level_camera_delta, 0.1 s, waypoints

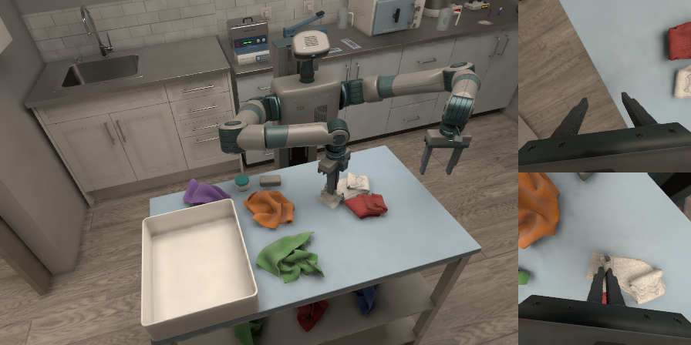R 206 877 879, 1 100 1, 70 -1 71, 7. L 579 832 905, 0 100 0, -100 0 9, 80. Base. Camera 1761, -5 66 75, 100 7 0

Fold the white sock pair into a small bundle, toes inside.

R512479512500509500499 L501501500500500500500 B500500500
